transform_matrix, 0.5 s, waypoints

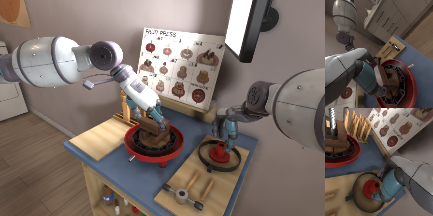R 838 -95 85, 0 0 -100, 66 75 0, 60, tips 22 18 153, 30 98 155, 6 99 155. L 669 110 154, 35 2 -93, -8 100 -1, 52, tips 21 -9 153, 21 -107 155, 9 -55 79. Base. Camera 273 -244 489, 70 54 -47, 63 -78 5
right matrix: -0.753 0.658 0.002 0.838 0.658 0.753 0.004 -0.095 0.001 0.005 -1.000 0.085; gripper: 0.060; thumb: 0.022 0.018 0.153; index: 0.030 0.098 0.155; middle: 0.006 0.099 0.155
left matrix: -0.931 -0.084 0.355 0.669 -0.082 0.996 0.022 0.110 -0.355 -0.008 -0.935 0.154; gripper: 0.052; thumb: 0.021 -0.009 0.153; index: 0.021 -0.107 0.155; middle: 0.009 -0.055 0.079
base: 0.000 0.000 0.000

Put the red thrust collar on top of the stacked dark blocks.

right matrix: -0.753 0.658 0.002 0.837 0.658 0.753 0.004 -0.094 0.001 0.005 -1.000 0.056; gripper: 0.041; thumb: 0.021 0.028 0.153; index: 0.030 0.087 0.155; middle: 0.006 0.087 0.155
left matrix: -0.924 -0.070 0.376 0.673 -0.073 0.997 0.006 0.112 -0.375 -0.022 -0.927 0.140; gripper: 0.038; thumb: 0.021 -0.014 0.153; index: 0.021 -0.102 0.155
